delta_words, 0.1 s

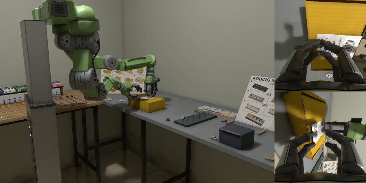R 1 394 1697, 70 44 56, 34 -90 27, 29, tips 18 -23 146, 18 22 146, -18 22 146, -18 -23 146. L 95 424 1770, 1 100 0, -78 1 -63, 0, tips 18 5 145, 18 -5 145, -18 -5 145, -18 5 145. Base. Camera 510, 0 22 98, 100 1 0

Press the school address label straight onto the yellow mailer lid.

R left 5 up 2 near 7 tipleft 1 open 1t500500500i500500500m500501500r500500500 L left 3 down 13 near 1 tipleft 1t500478488i500531481m500529482r500471482 B500500500
